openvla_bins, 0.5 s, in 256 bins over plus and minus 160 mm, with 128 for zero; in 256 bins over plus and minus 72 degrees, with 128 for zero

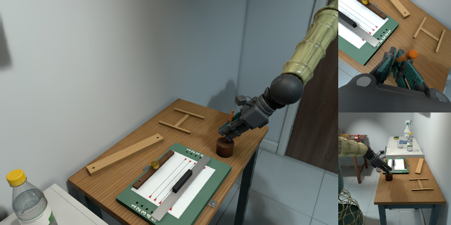R 196 67 830, -59 57 57, 27 -53 81, 6. Base. Camera 1375, -4 -85 -53

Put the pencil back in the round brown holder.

128 133 132 128 128 128 0 128 128 128
